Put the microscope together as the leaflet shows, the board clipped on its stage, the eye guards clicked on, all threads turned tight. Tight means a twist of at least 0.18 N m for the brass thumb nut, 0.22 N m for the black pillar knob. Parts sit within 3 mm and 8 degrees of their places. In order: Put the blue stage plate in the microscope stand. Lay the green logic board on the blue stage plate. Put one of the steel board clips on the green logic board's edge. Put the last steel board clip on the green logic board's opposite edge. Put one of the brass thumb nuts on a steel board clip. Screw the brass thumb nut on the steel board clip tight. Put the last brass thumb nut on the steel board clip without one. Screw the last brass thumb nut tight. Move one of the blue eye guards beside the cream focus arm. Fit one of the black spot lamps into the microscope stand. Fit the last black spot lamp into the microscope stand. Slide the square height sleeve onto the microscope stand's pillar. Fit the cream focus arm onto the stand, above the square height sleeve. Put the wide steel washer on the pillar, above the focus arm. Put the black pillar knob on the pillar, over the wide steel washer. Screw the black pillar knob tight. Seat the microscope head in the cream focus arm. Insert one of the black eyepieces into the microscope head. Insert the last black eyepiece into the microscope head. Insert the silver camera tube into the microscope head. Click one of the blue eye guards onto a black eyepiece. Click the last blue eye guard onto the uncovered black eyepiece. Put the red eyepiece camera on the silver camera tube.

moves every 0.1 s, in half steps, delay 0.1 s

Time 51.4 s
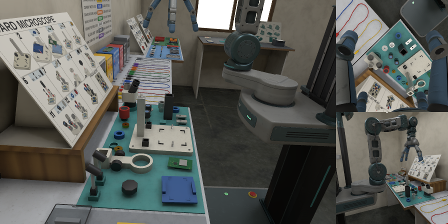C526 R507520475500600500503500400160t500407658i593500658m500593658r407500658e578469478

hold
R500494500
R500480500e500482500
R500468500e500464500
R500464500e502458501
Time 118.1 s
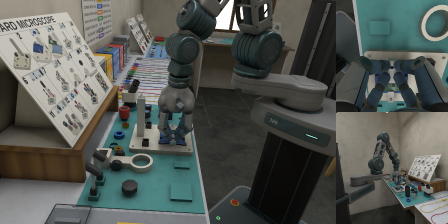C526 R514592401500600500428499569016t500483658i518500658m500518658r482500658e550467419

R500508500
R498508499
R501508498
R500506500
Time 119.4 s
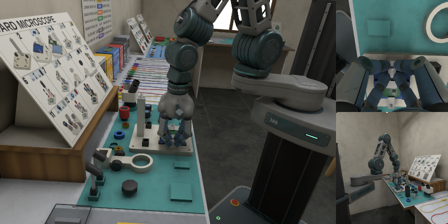C526 R514597401500600500428500569016t500482658i518500658m500518658r482500658e546469417

hold
Rt500506497i491500496m500493496r507500497
Rt500501498i497500497m500497497r502500498
Rt500497499i502500498m500503499r497500499
Rt500495500i505500499m500505500r496500500
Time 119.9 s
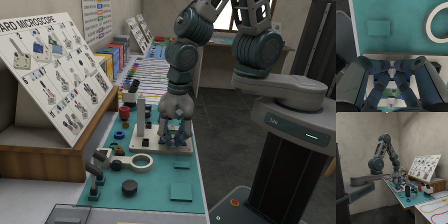C526 R514597401500600500428500569017t500482657i518500657m500518657r482500657e546469417

R500502500t500495501m500505501r495500501
Ri505500501r497500501
Rt500499500i502500500m500501500
hold
R500488500i499500500
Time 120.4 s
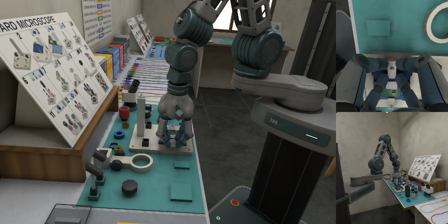C526 R514597401500600501428500569026t500477658i523500657m500523658r478500658e546469417

R500470500
R501444498502496501500
R501420498502490501500
R501404498500482500500
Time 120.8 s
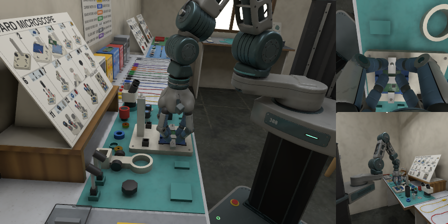C526 R514589401499600501427499568026t500477657i523500657m500522657r477500658e555465421

R500396500502474501500
R500394500502468501500e565486543
R499392497502466501500e555492541
R500392500503466499500
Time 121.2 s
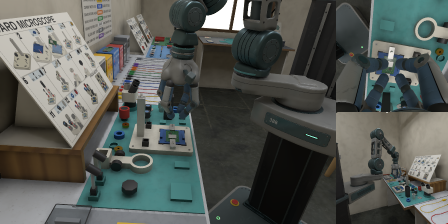C526 R514564401497600501413497550026t500477657i522500657m500522657r477500658e570462430

R500394500504464500500
R504396500504462500500
R510396506503462499500
R532424521503462499500
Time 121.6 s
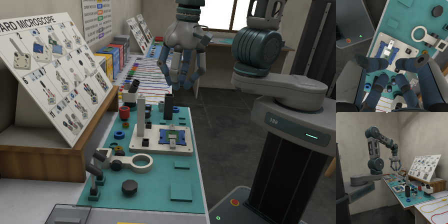C526 R515544401496600502404496528026t500477657i522500657m500522657r477500658e579462435

R559472542504462500500
R552512558504462500500
R511534569504460500500
R464538565504460500500
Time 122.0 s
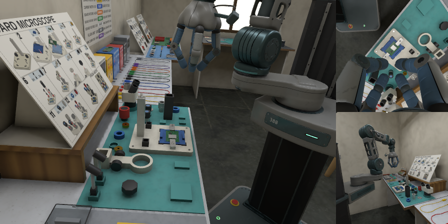C526 R524540411494600503400494500026t500477657i522500657m500522657r477500658e589463445

R428532553504462500500
R409524541504462500500
R400522536506462501500
R405532532505462503500
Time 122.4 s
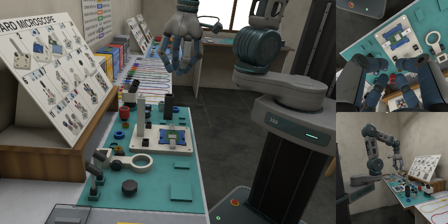C526 R506547423494600505406495468026t500477657i522500657m500522657r477500658e576461440

R414552528505462503500
R429572523505462503500
R443586515505462503500
R452594511505464503500
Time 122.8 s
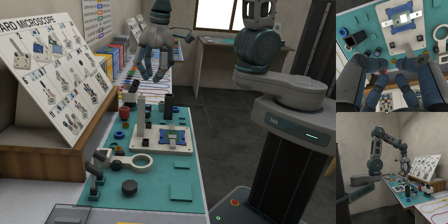C526 R492559427492600506416497445026t500477657i522500657m500522657r477500658e559464437

R456596511505466503500e431532495
R456596511505466503500e432538497
R457596510505468503500
R461588507503472502500
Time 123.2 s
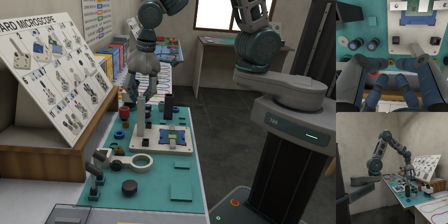C526 R483579430490599507433499426026t500477657i522500657m500522657r477500658e544472436

R465578508503476502500
R473560507502484504500
R480542502501492503500
R488524500
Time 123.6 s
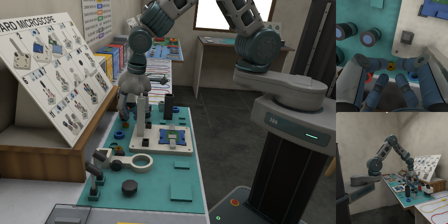C526 R476595432489599508445500416026t500477657i522500657m500522657r477500658e534480435

R494510499
hold
hold
hold
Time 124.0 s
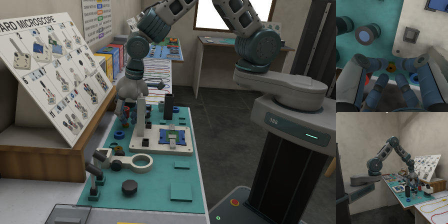C526 R475596432488599508445500416026t500477657i522500657m500522657r477500658e533481435

Rt500497500i489500498m500504500r496500500
Ri483500492
Rt500497500i483500491
Ri484500490
Ri485500489
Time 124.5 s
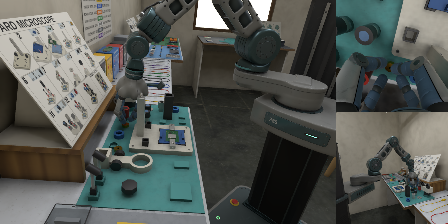C526 R475596432488599508445500416033t500474657i506500650m500526657r474500658e533481435

Ri485500488
Ri486500488
Ri490500490
Ri494500493
